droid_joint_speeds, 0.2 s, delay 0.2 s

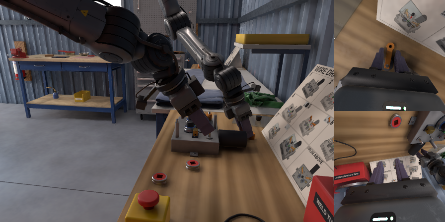R joints -39 39 -9 117 -17 -28 41, 298 -251 157, 54 29 -79, -29 95 16, 34. L joints 21 6 -67 61 5 -61 -102, 450 27 31, 39 12 -91, 28 -96 0, 31. Torso joints 715. Base. Camera 291 -775 359, -15 94 -31, 99 16 0

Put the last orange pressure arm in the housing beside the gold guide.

[0.00, 0.00, 0.00, 0.00, 0.00, 0.00, 0.00, 0.64, 0.00, 0.00, 0.00, 0.00, 0.00, 0.00, 0.00, 1.00, 0.000, 0.000, 0.000, 0.00]
